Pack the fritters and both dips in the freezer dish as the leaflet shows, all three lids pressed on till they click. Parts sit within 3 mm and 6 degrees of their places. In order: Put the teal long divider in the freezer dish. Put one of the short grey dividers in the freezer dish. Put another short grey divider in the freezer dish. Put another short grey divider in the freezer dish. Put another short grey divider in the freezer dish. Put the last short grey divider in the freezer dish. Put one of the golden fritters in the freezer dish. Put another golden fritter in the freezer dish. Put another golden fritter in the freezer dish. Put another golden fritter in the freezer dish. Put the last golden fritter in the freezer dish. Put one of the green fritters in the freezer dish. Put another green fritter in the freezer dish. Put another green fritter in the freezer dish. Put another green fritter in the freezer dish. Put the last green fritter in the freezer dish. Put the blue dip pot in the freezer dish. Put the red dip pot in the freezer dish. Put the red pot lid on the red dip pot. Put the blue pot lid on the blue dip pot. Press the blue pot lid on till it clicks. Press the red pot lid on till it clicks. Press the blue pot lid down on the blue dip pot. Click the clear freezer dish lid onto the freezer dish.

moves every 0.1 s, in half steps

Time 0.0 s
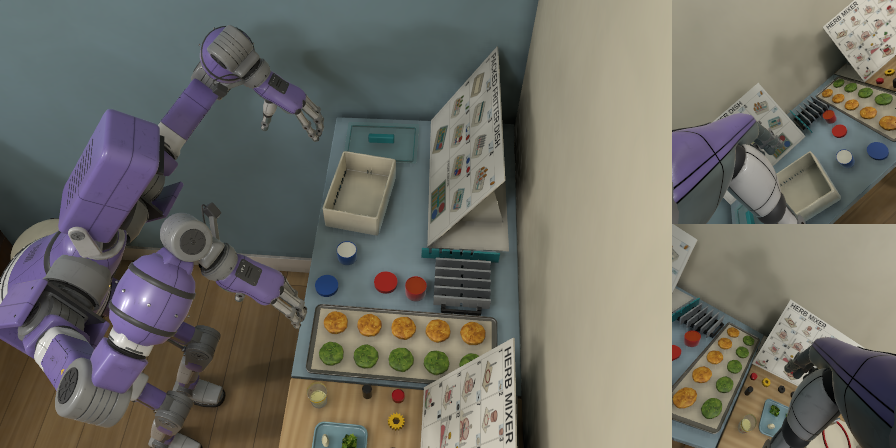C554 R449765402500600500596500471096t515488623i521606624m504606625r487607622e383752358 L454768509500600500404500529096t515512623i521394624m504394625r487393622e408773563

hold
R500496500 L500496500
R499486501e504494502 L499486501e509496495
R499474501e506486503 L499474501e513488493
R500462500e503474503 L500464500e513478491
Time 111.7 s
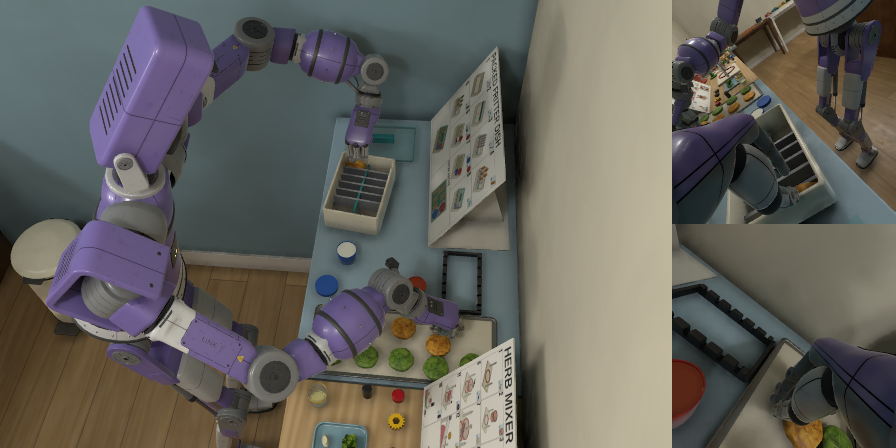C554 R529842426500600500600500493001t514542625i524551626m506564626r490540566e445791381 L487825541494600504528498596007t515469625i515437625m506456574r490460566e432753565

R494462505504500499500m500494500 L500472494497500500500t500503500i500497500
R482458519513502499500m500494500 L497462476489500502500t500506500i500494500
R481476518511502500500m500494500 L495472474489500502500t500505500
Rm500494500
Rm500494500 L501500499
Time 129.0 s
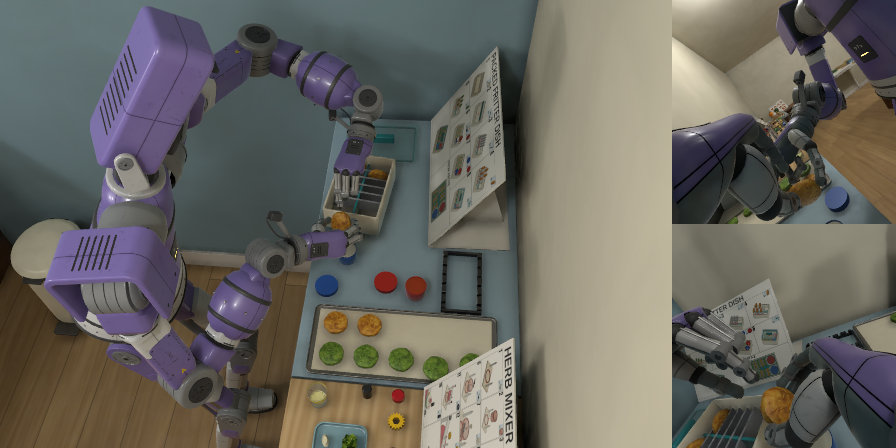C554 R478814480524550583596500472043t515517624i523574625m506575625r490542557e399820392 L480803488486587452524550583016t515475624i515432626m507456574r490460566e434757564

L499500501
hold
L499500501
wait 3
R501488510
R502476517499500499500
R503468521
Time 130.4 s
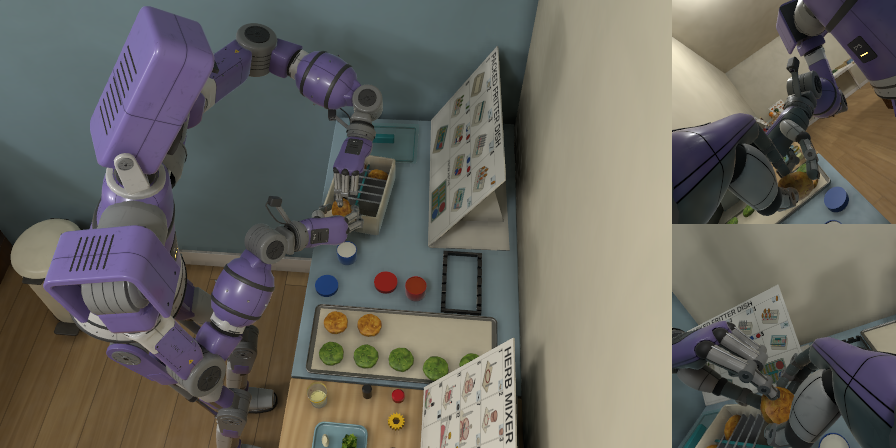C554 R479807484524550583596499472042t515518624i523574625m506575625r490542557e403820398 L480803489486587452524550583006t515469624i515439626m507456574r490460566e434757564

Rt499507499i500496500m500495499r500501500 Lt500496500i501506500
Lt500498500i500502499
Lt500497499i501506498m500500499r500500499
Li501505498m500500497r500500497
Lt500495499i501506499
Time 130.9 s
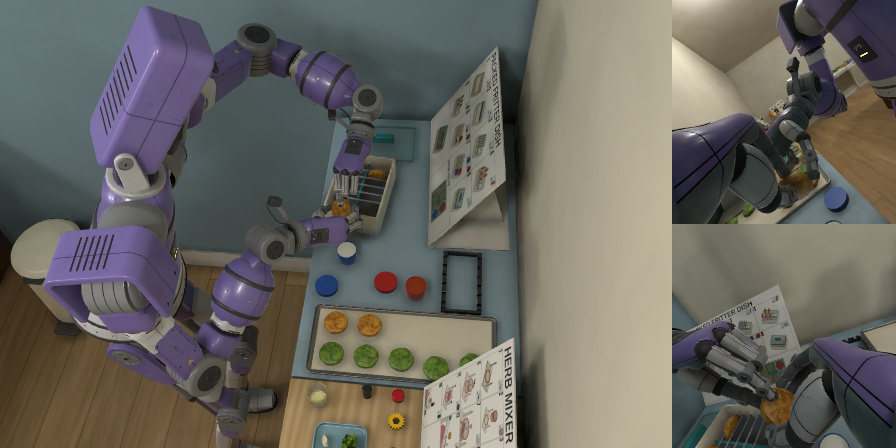C554 R479807484524550583596499472042t514518624i524573625m507575625r490543557e403820398 L480803489486587452524550583004t515468625i516442626m507456573r490460565e434757564

Lm500500497r500500497
hold
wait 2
Rt501505500i500498500m500497500
Rt500502500i500499500m500499500
Rt500499500i500501500m500501500
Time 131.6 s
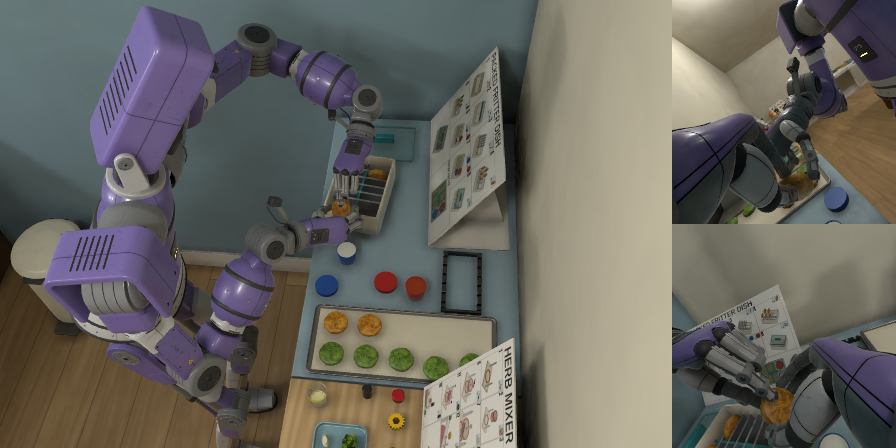C554 R479807484524550583596499472043t514517624i524574625m507576625r490543557e403820398 L480803489486587452524550583003t515467625i516442626m507456570r490460562e434757564

Rt500499500i500501500
Rt500499500i500502500m500502500
Rt500498500i500502500m500502500
Rt500495500i500507500m500505500r500499501
Rt500491500i500510500m500508500r500498505
Rt501494500i500507500m500506500r500499505
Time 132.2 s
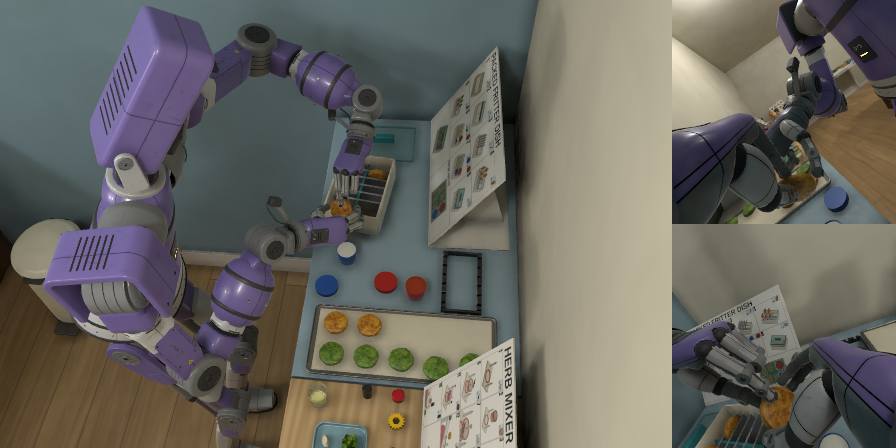C554 R479807484524550583596499472058t514510624i524582626m507582625r490542558e403820398 L480803489486587452524550583002t515467625i516443626m507456570r490460562e434757564

Rt501498500r500499506
Rr500499505
hold
hold
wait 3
R500500497
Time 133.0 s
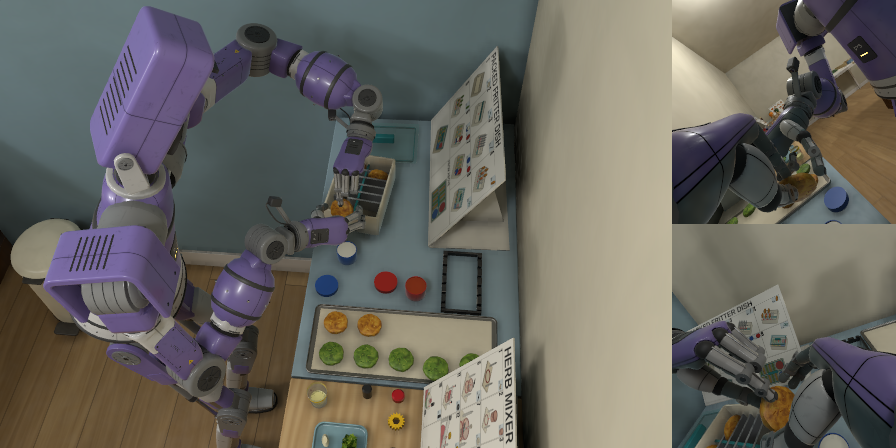C554 R479807484524550583596499472063t515508624i524585626m507585625r490540566e403820398 L480803489486587452524550583002t515467625i516443626m507456570r490460562e434757564

R496498487 L501490504t501496499m500500499r500499499
R493494474 L501480507
R490492466 L502472509
R492496459496498501500e502494458 L502476514501500499500
R505506444480496505500e528486447 L504490540517500495500
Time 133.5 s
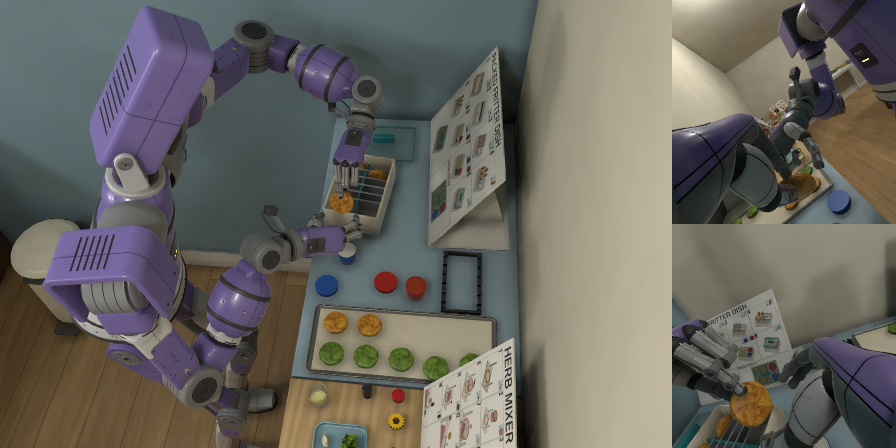C554 R477807476523553582596499473063t515508624i524585626m507585625r490540566e402820392 L480798492487588454525548584002t515467625i516443626m507456569r490459561e433755565

R521520431463494510500e553476446 L506510565534500490500
R529534422450492514500e566470447 L507528584546500488500
R532544416443492515500e566466450 L506538592550500486500
R533548412440492515500e564462454 L503544598550500486500
R533550412439492513500 L506544598543500488500
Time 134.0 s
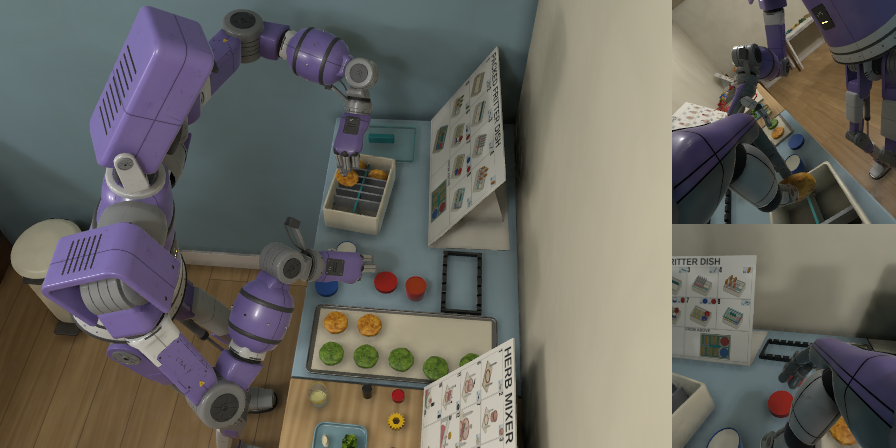C554 R484818453511586550598500479063t515508624i524585626m507585625r490540566e416812378 L482807516498600492528508596002t515467625i516443626m507456569r490459561e428750568

R530552415439490513500 L506544595526500493500
R532554416437490512500 L506540589
R530552421442492510500 L503524557
R527546429447494508500 L501510521
R517528454467496506500 L500500500
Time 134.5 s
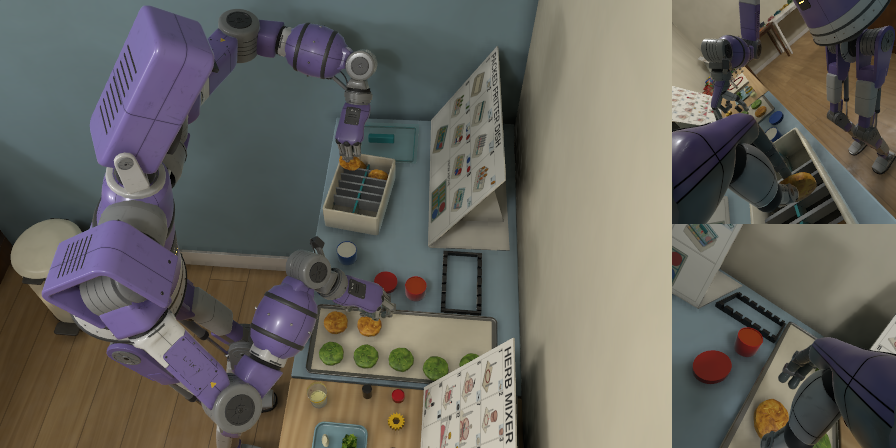C554 R491832431500600502599500487063t515508624i524585626m507585625r490540566e426804372 L483814531500600499528501596002t515467625i516443626m507456569r490459561e425750569

L499500499503500500500
hold
L500500500
Le503492500
hold
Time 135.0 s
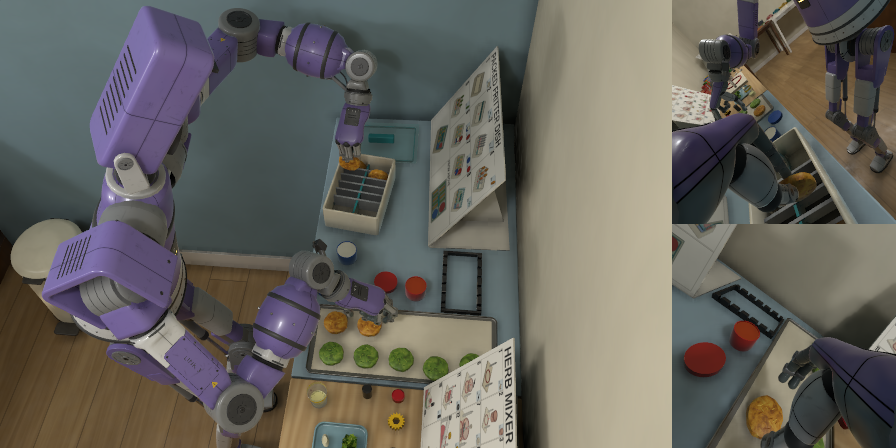C554 R491832431499600500599501487063t515508624i524585626m507585625r490540566e427804372 L483814531500600500528500596002t515467625i516443626m507456569r490459561e425750569

R500512500499506499500 L503510497501500501500
R503534503499514499500e492508512 L503530494504500504500
R503552503499518499500e488512517 L503548494
R504552502e487512509 L503552497503498503500
R500538500 L501550499
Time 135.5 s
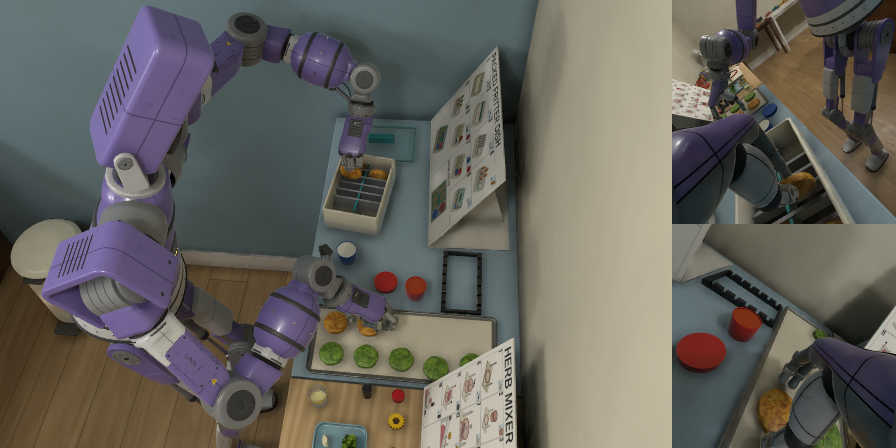C554 R492842431500600500598500478063t515508624i524585626m507585625r490540566e425806375 L484823530497600503527498596002t515467625i516443626m507456569r490459561e428752567

R497520500500502500500 L500544500
R500502500t500506500i500495500m500495500 L500536500
L500530500
Rt500505500i500495500m500495500 L500522500
Rt500504500i500495500m500495500 L500510500
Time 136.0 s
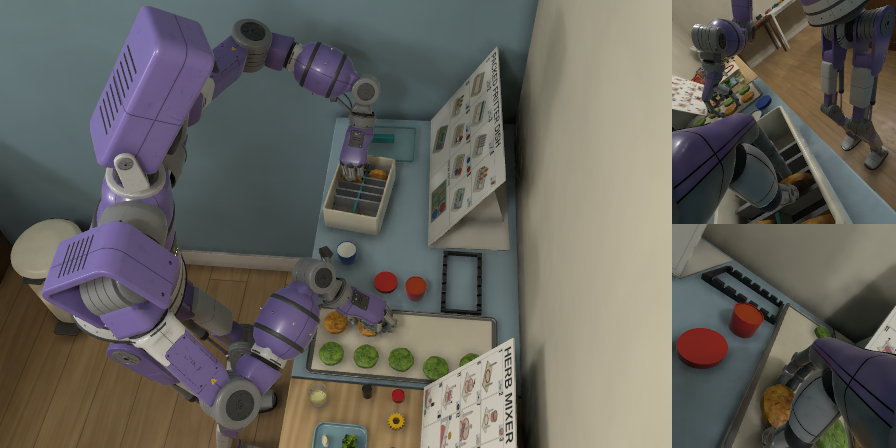C554 R492843431500600500597500477053t515513624i524580626m507581625r490540566e425807375 L484831530497600503527498596002t515467625i516443626m507456569r490459561e430755566

Rt500504500i500495500m500495500 Lt501498499i500502499
Rt500499500i500495500m499500500 Lt500499500i500501500
Rt500503500i500499500m500499500 Lt500501500i500499500
Rt500508499i499498499m500497499r500500498 Lt500502500i500498500
Rt500510499r500500497 Lt500502500i500498500
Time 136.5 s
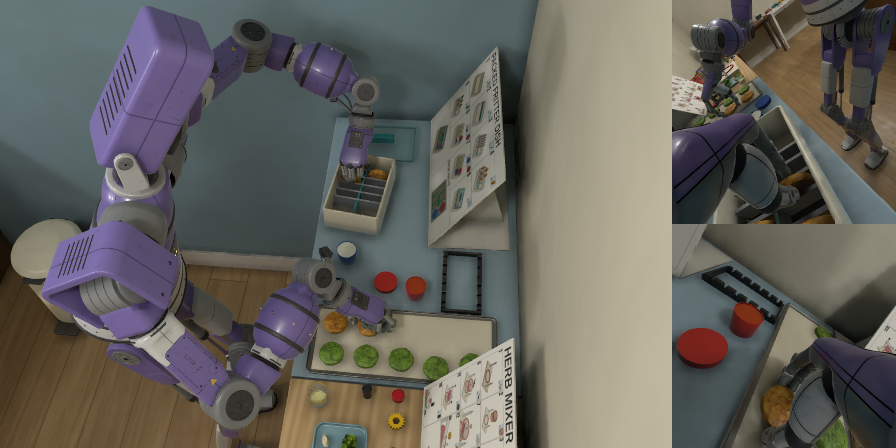C554 R492843431500600500597500477049t515514624i524577625m506579625r490540564e425807375 L484831530497600503527498596005t515469625i516441626m507456569r490459561e430755566

Ri500496499m500495499r500500497 Lt500503500i500497500
Rr500500497 Li499495500m500500501r500500501
Rr500500497 Lt500500499i499496500m500500502r500501503
Rr500500497 Lt500498500i500498500m500501503r500501504
Li500500499m499501503
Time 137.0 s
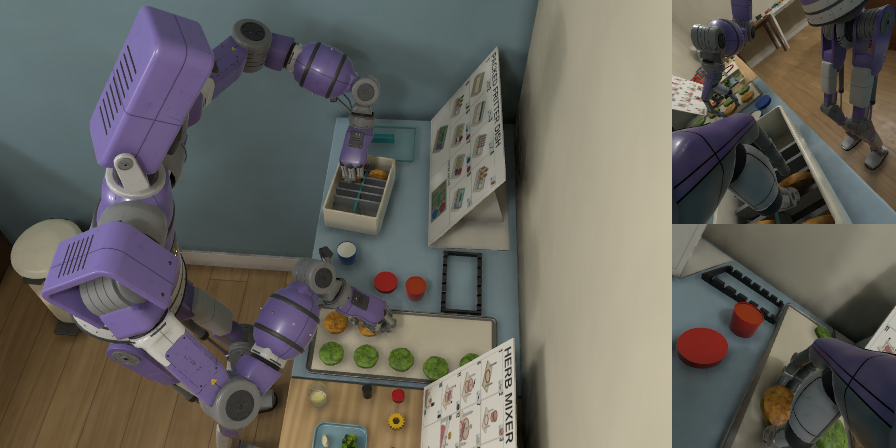C554 R492843431500600500597500477047t515515624i524576625m506578625r490541560e425807375 L484831530497600503527498596008t515470624i515437626m507457572r490460564e430755566

Rt501508499i499496500m500496499r500501498 Lm499500502r500500502
Lm500500502
R500490500
R500470500501500499500r500501498 Lm500500501
R496454517513500496500 L500494500
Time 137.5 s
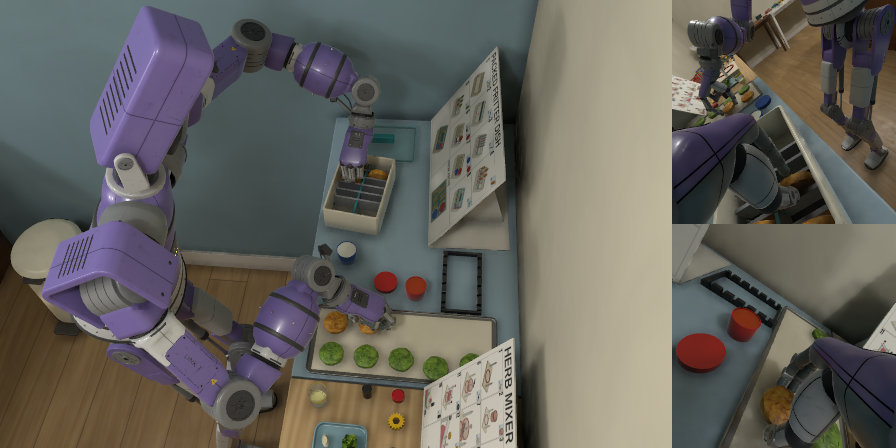C554 R492839431501600501597499477045t515516624i523575625m507577625r490542557e425806375 L484831530497600503527498596007t515469625i515437625m506457574r490460566e430755566

R487450542529500493500 L500480500
R478452567546502491500 L500460497
R471452581554502488500t500507500i500496500m500496500e467522514 L499440493497500500500
R468454592560504485500e458528520 L495430472490500501500t500506499i500495500
R469458594560504485500e452530525 L494440440477500505500
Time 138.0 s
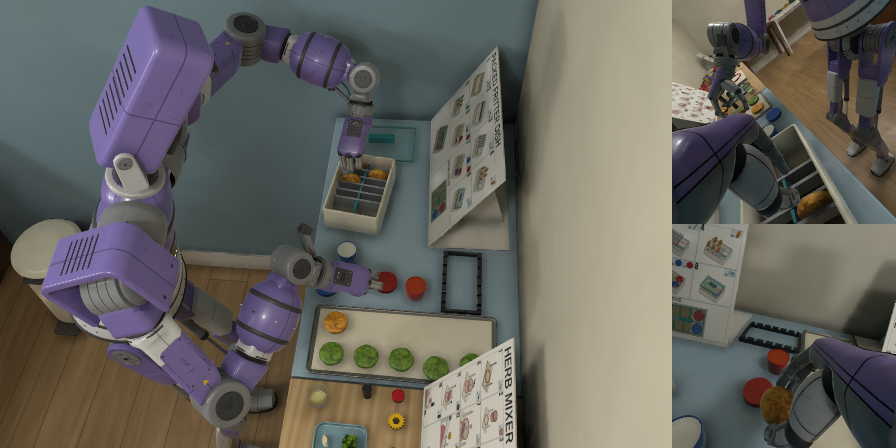C554 R486826452512590543597500475044t515517624i524575626m507576625r490542556e419811378 L483818526497600498527503596011t515472624i515435625m506457574r490460566e428752568

R469462594560502485500e445534532 L493452416467500509500t500505500
R469460596561502484500e439532537 L492458406461502508500
R469464594561504484500e435532544 L491462405460500510500
R471464589557504485500e434526550 L492462406461500508500
R478474567541502489500 L492466406463500510500
